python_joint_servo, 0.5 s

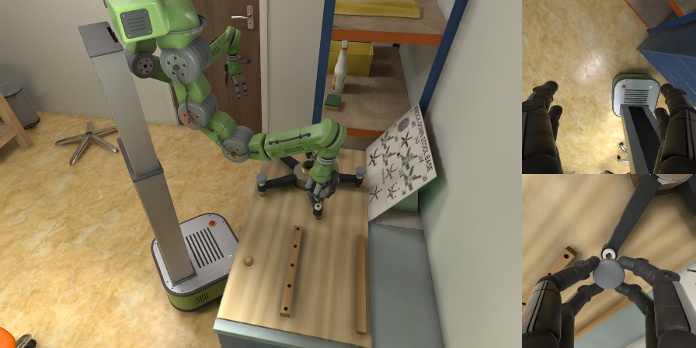R joints 47 4 33 80 110 158 57, 375 -513 142, -1 -1 -100, 99 12 -1, 21, tips 20 -18 145, 18 19 145, -18 14 144, -18 -14 144. L joints 13 -30 71 69 124 142 -159, 427 275 142, 0 0 -100, 0 -100 0, 126, tips 18 74 147, 18 -74 147, -18 -74 147, -18 74 147. Torso joints 834. Base. Camera -160 -1105 991, 33 64 -70, 88 -48 -2
right.servo_j([0.817, 0.067, 0.574, 1.395, 1.924, 2.765, 0.996])
right.gripper.move(0.021)
right.move_thumb(0.020, -0.018, 0.145)
right.move_index(0.018, 0.019, 0.145)
right.move_middle(-0.018, 0.014, 0.144)
right.move_ring(-0.018, -0.014, 0.144)
left.servo_j([0.222, -0.520, 1.245, 1.197, 2.167, 2.487, -2.767])
left.gripper.move(0.126)
left.move_thumb(0.018, 0.074, 0.147)
left.move_index(0.018, -0.074, 0.147)
left.move_middle(-0.018, -0.074, 0.147)
left.move_ring(-0.018, 0.074, 0.147)
torso.move(0.834)
base.move(0.000, 0.000, 0.000)

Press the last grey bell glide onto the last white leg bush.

right.servo_j([0.822, 0.077, 0.551, 1.402, 1.947, 2.752, 1.009])
right.gripper.move(0.006)
right.move_thumb(0.018, 0.003, 0.135)
right.move_index(0.020, -0.014, 0.128)
right.move_middle(-0.016, -0.007, 0.135)
right.move_ring(-0.016, 0.009, 0.134)
